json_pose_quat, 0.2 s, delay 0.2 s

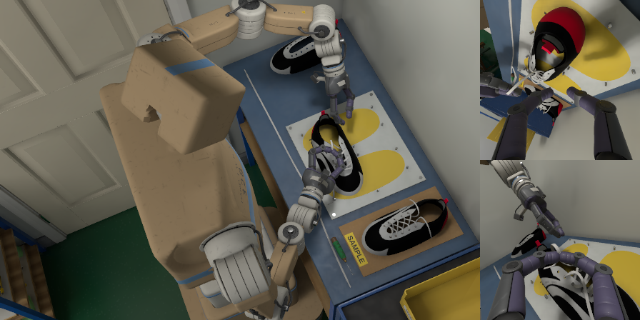R 388 62 130, 72 69 -10, 64 -70 -32, 0, tips 0 -8 131, 0 5 132. L 465 139 126, -2 -57 -82, 80 48 -36, 21, tips 0 19 146, 0 -18 146. Base. Camera 51 -580 1660, 5 43 -90, 92 -37 -12
{"right": {"position": [0.388, 0.062, 0.130], "rotation": [0.349, -0.723, -0.163, -0.574], "gripper": 0.000, "thumb": [0.000, -0.008, 0.131], "index": [0.000, 0.005, 0.132]}, "left": {"position": [0.465, 0.139, 0.126], "rotation": [0.125, 0.433, 0.850, -0.273], "gripper": 0.021, "thumb": [0.000, 0.019, 0.146], "index": [0.000, -0.018, 0.146]}, "base": [0.000, 0.000, 0.000]}

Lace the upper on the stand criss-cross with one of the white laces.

{"right": {"position": [0.382, 0.078, 0.132], "rotation": [0.190, -0.549, -0.495, -0.645], "thumb": [0.000, -0.001, 0.127], "index": [0.000, -0.006, 0.125]}, "left": {"rotation": [0.123, 0.432, 0.850, -0.274], "thumb": [0.000, 0.019, 0.145], "index": [0.000, -0.019, 0.146]}}
